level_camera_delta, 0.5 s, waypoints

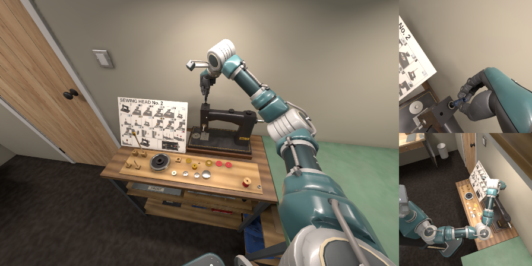R 30 309 601, 1 100 6, -28 -5 96, 4, tips 15 37 124, 24 54 125, 6 57 125, -10 43 56, -22 42 51. Base. Head -21 44. Camera 653, 0 69 72, 100 0 0

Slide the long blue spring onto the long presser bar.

R500527501500500499496t500507498i499498499m500495498r500500499l500500500 B500500500
